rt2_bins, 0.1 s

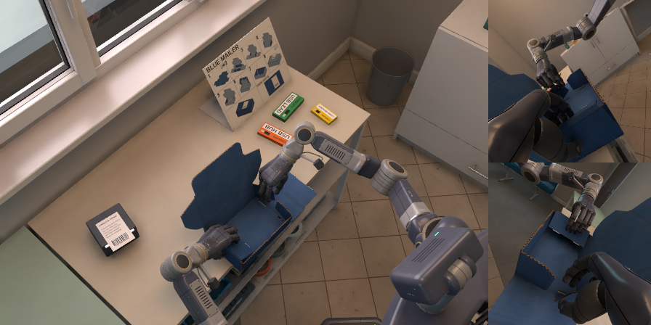R 581 -111 58, -5 17 -98, 13 98 16, 26, tips 15 26 124, 24 67 126, 7 68 126, -10 40 66, -21 39 59. L 553 123 57, 1 -38 -93, -1 93 -38, 41, tips 15 -20 124, 21 -76 125, 4 -76 125, -12 -73 122, -28 -74 109. Base. Camera 86 558 1458, 38 -41 -83, -72 -69 1

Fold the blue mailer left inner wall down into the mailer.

0 133 129 127 128 128 130 189 128 128 128 128 128 128 128 128 128 128 128 128 128 128 128 128 128 128 128 128 128 187 128 128 128 128 128 128 128 128 128 128 128 128 128 128 128 128 128 128
